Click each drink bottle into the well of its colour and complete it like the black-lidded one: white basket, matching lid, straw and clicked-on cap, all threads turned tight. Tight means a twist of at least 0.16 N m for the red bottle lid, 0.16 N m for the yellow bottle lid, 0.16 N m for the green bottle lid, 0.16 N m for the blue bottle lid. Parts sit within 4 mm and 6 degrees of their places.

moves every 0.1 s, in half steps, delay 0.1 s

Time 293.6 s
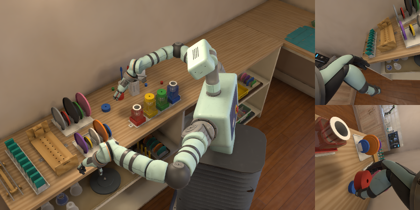C543 R448810601465592519452500412049t513508604i520569605m505569605e531769658 L430792457500600500599500484060t513497604i520425605m506424605e517739417

R561468454499462498500
R562472456499464498500
R558474457500464500500
R555478460498466501500e502492501
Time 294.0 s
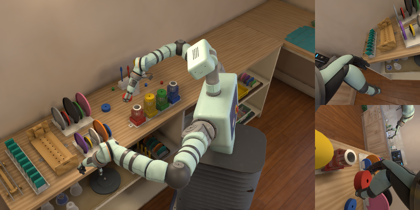C543 R460804591461592509478501402048t513508604i520569605m505569605e533767660 L430792457500600500599500484060t513497604i520425605m506424605e517739417

R550486464498468499500
R541494469499474498500
R530502476500480500500
R521508485500488500500
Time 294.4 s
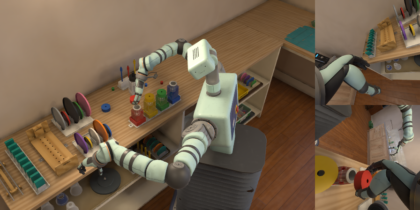C543 R470802583460592501499500400048t513508604i520569605m505569605e533766660 L430792457500600500599500484060t513497604i520425605m506424605e517739417

R513510494500494500500
hold
hold
R502498499
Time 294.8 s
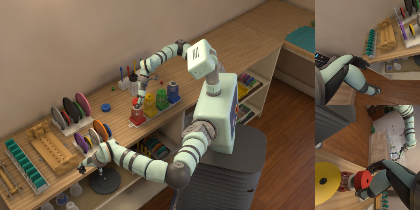C543 R472804581460592499504500400048t513508604i520569605m505569605e533768660 L430792457500600500599500484060t513497604i520425605m506424605e517739417

hold
R502498501499500498500
hold
R500498500501500496500
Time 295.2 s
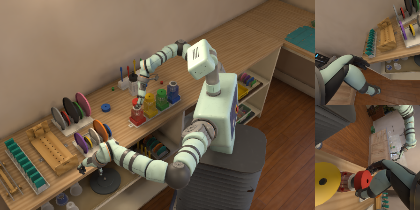C543 R472804581461592499504500400048t513508604i520569605m505569605e533768660 L430792457500600500599500484060t513497604i520425605m506424605e517739417

R498498499502500493500
R498500501503500491500
R498502501503500491500
R496502499505500490500
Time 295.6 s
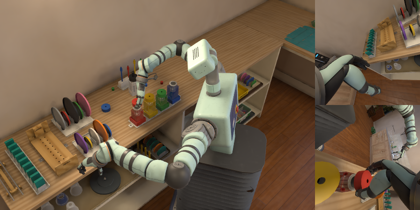C543 R471805581467594500504502400048t513508604i520569605m505569605e530767658 L430792457500600500599500484060t513497604i520425605m506424605e517739417

R498502499505500490500
R498502501503500491500
R498504501503500491500
R498506501503500491500
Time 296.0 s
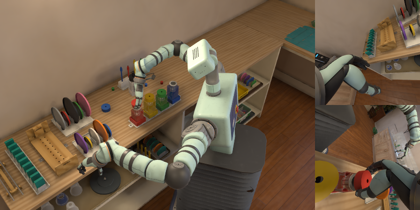C543 R470806581474596503504505400048t513508604i520569605m505569605e527766655 L430792457500600500599500484060t513497604i520425605m506424605e517739417

R498508501502500491500
R500510500502500493500
R500510500
R502506501
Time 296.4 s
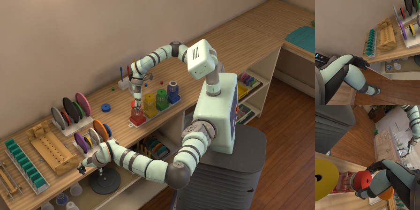C543 R469809581480598505505506400048t513508604i520569605m505569605e525766654 L430792457500600500599500484060t513497604i520425605m506424605e517739417

R507504502
R512504505499500502500
R514504504497500509500
R510502505494502514500
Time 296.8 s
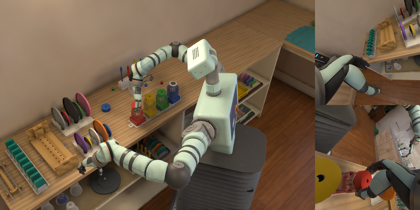C543 R471810581478597505504506400048t512508604i520569605m505569605e527768655 L430792457500600500599500484060t513497604i520425605m506424605e517739417

R509502503493500517500
R509502503493500519500t503517499m499491499
R505502503494500514500
R502502499497500509500
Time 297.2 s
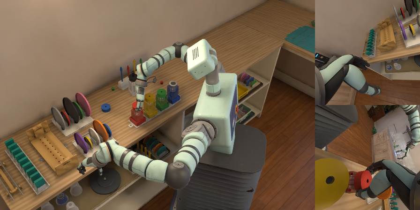C543 R471811582466594500503501400048t512508605i520569605m505569605e532771659 L430792457500600500599500484060t513497604i520425605m506424605e517739417

R500498500
hold
Rt500517498
hold
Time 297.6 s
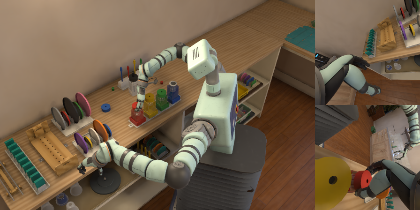C543 R471812581463593499503501400048t514507605i520569605m504568605e532772659 L430792457500600500599500484060t513497604i520425605m506424605e517739417

R502498501
hold
R501498502
R501500502
hold
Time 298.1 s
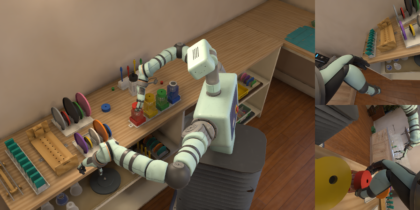C543 R471812582463593499503501400048t513507605i520569605m504568606e532772659 L430792457500600500599500484060t513497604i520425605m506424605e517739417

hold
Rt499517498m501492498
hold
Rt499519498i499490499m501491498
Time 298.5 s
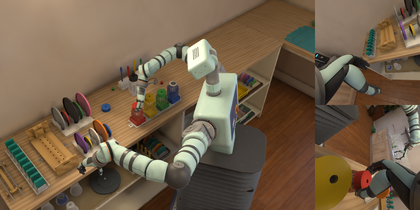C543 R471812582463593499503501400048t513507605i520569605m505568605e532772659 L430792457500600500599500484060t513497604i520425605m506424605e517739417

R502500501m500490498
Rt500520497
R501502502
R500502500500506500500
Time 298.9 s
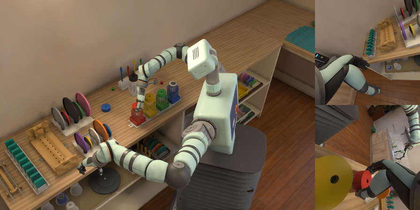C543 R471812582463593499503501400048t512508605i520569605m505569605e532773659 L430792457500600500599500484060t513497604i520425605m506424605e517739417

R500498500500518500500
R500498500500524500500
R500500500498526501500
R500500500498528501500
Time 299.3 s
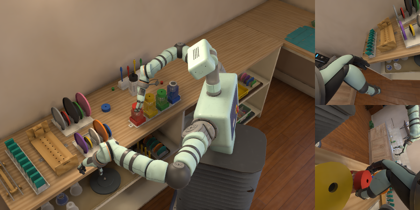C543 R471813582464593504490500401048t512508604i520569605m505568605e533771659 L430792457500600500599500484060t513497604i520425605m506424605e517739417

R500498500500530500500
R500498500500532500500
R499500498500532500500
R499498498500532500500
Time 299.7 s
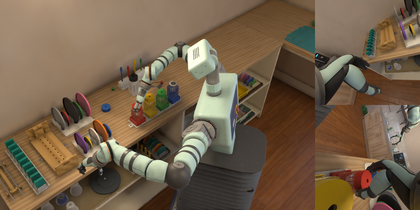C543 R471813582466593512467500405048t512508604i520569605m505568605e532770659 L430792457500600500599500484060t513497604i520425605m506424605e517739417

R500498500500532500500
R500500500500532500500
R500498500500532500500
R500498500500532500500
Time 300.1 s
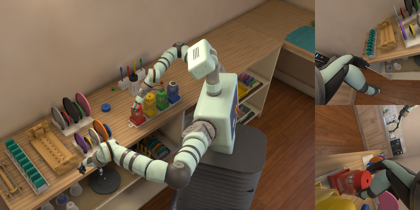C543 R471813581470593520446500416048t512507604i520568605m505568605e530770657 L430792457500600500599500484060t513497604i520425605m506424605e517739417

R500500500500532500500
R500500500500532500500
R500498500500532500500t502520498
R500498500502532499500
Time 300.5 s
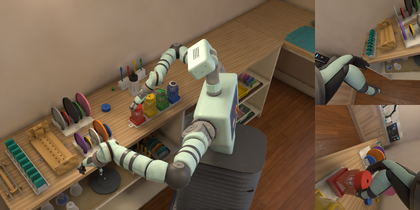C543 R470813581475593526427500432048t512507604i520568605m505568605e526770654 L430792457500600500599500484060t513497604i520425605m506424605e517739417

R500500500502532499500
R500500500500532500500
R500498500500532500500
R500500500500532500500
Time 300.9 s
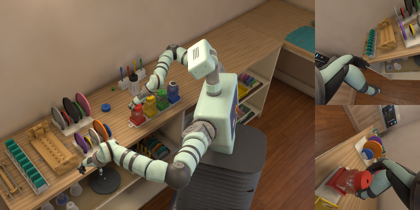C543 R470813581483593532412500452048t512507604i520568605m505568605e520769649 L430792457500600500599500484060t513497604i520425605m506424605e517739417

R501500502500532500500
R501498502500532500500
R500500500500532500500
R501500502500532500500
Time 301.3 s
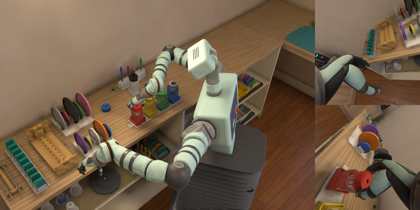C543 R470813581491593535403500474048t512507604i520568605m505568605e515766644 L430792457500600500599500484060t513497604i520425605m506424605e517739417

R501500502499532498500
R501500502499532498500
R501498502500532500500t504521498
R501500502500532500500
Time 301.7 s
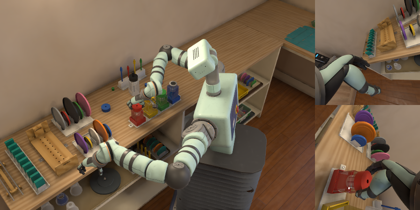C543 R470813582500593536400500498048t512507604i520568605m505568605e511761638 L430792457500600500599500484060t513497604i520425605m506424605e517739417

R501500502500532500500
R501500502500532500500
R501500502499532498500
R501500502499532498500
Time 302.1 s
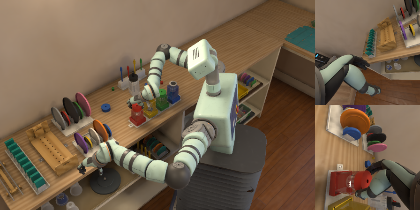C543 R470813582508593535403500523048t512507605i520568605m505568605e508755631 L430792457500600500599500484060t513497604i520425605m506424605e517739417

R501500502500532500500
R501500502500532500500
R502500501500530500500
R502500501500526500500
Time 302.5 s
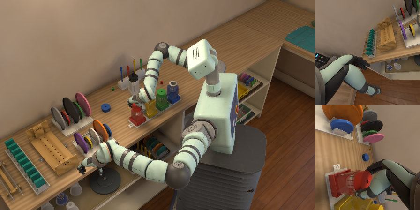C543 R470813582517593532411500545048t512507605i520568605m505568605e506749625 L430792457500600500599500484060t513497604i520425605m506424605e517739417

R501500502498526499500
R502500501498522499500t501511500i499495500m500496500
R502500501500512500500t501500500i501500500m500499500
R502500501500506500500t500499500i500501500m500501500
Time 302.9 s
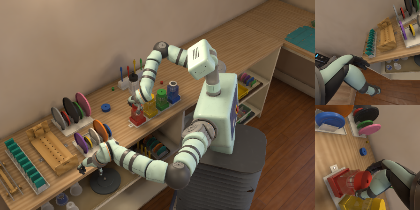C543 R470813582522593529420501560049t512506605i520568605m505568606e505746621 L430792457500600500599500484060t513497604i520425605m506424605e517739417

R502500501500506500500t500499500i500502500m500502500
R504498501493504504500t501499500i500502500m500502500
R505496503483500512500t501498500i500503500m500503500e509522537
R507496504476496518500t501494500i500508500m500508500
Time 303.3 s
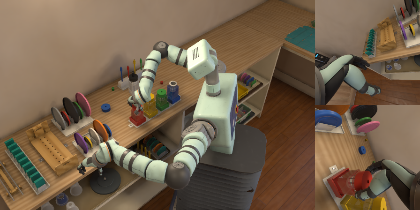C543 R470813582520595525422501562053t512504605i520570605m505570605e506747624 L430792457500600500599500484060t513497604i520425605m506424605e517739417

R508498506475496520500t500496500i500507500
R506496505475496520500t500498500
R505498503473496521500
R505498503479486515500t500501500
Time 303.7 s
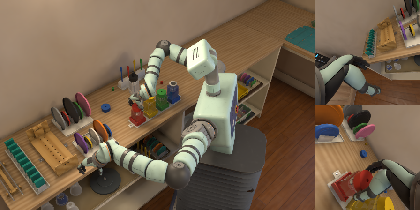C543 R470813582505600506420500560064t512500605i520577605m505578606e511753636 L430792458500600500599500484060t513497604i520425605m506424605e517739417

R505498503490466507500
R502498501497442503500
R502498501500420500500
R503498503500408500500
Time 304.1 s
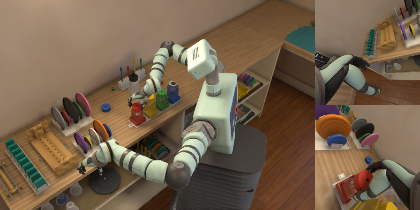C543 R470813582500600499405500531064t512501605i520578605m505578605e518762647 L430792457500600500599500484060t513497604i520425605m506424605e517739417

R503498503500404500500
R502498501501404502500
R500498500499404502500
R500496500498402501500
